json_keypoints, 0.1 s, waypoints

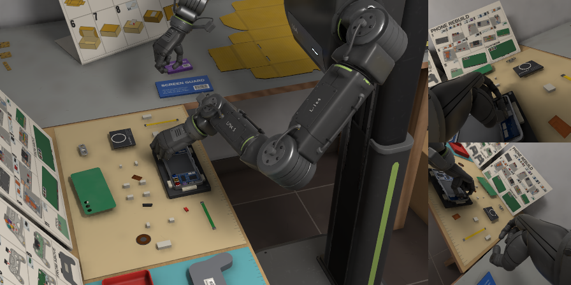R 389 -269 128, 0 0 -100, 93 36 0, 7, tips 15 25 91, 15 54 91, 6 36 62, -8 34 55, -18 33 50. L 463 -61 23, 16 -36 -92, -99 -8 -14, 2, tips 14 -28 91, 16 -49 92, 5 -36 58, -8 -34 52, -18 -34 47. Base. Camera 749 1248 1084, -24 -75 -61, -95 31 0
{"right": {"points": [389.6, -269.4, 247.6, 376.6, -273.8, 127.6, 402.1, -263.9, 127.6], "thumb": [14.8, 25.2, 90.7], "index": [14.9, 53.8, 91.5], "middle": [5.7, 36.4, 62.1], "ring": [-8.2, 33.5, 55.5], "little": [-18.2, 32.6, 49.7]}, "left": {"points": [443.6, -17.6, 132.9, 451.9, -62.2, 21.2, 473.7, -60.5, 24.4], "thumb": [14.0, -28.0, 90.7], "index": [15.5, -49.3, 91.9], "middle": [5.2, -36.2, 58.5], "ring": [-8.2, -34.4, 51.9], "little": [-17.9, -33.8, 47.0]}, "base": [0.0, 0.0, 0.000]}

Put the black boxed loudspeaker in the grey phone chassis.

{"right": {"points": [389.4, -267.7, 247.9, 376.7, -272.7, 128.0, 401.5, -263.1, 127.9], "middle": [5.7, 36.4, 62.2], "ring": [-8.2, 33.4, 55.5], "little": [-17.9, 32.4, 49.0]}, "left": {"points": [442.9, -17.3, 133.3, 452.4, -61.1, 21.5, 472.2, -59.7, 24.5], "thumb": [13.7, -28.2, 90.7], "index": [15.4, -48.9, 91.2], "middle": [5.2, -36.2, 59.1], "ring": [-8.3, -33.5, 52.3], "little": [-17.7, -33.8, 47.0]}, "base": [0.0, -0.4, 0.000]}
